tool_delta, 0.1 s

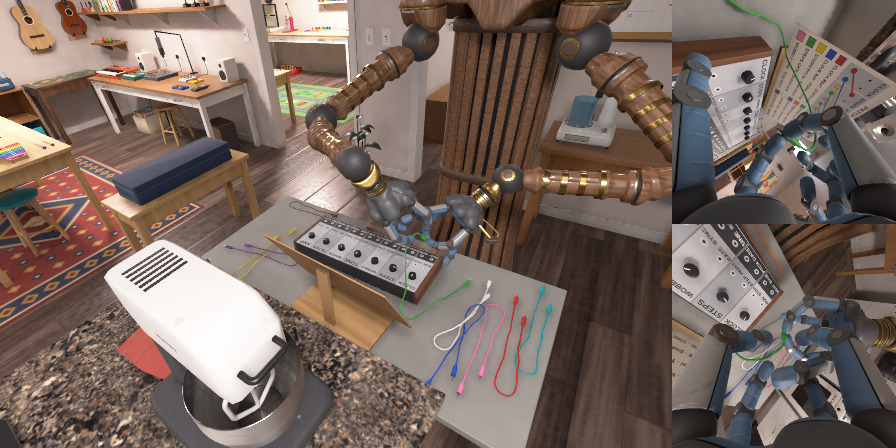R 166 607 789, 55 82 14, 73 -40 -55, 52, tips 0 -36 179, 36 0 179, 0 36 179, -35 0 179. L 210 677 799, -79 57 -20, 24 0 -97, 4, tips 0 12 163, 127 0 172, 0 -12 163, -122 0 174. Base. Camera 879, -5 59 80, 100 9 0

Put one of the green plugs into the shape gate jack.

R501500540500500500499t500500500i500500500m500500500r500500500 L500500500500500500496t500477477i496500502m500534464r505500502 B500500500
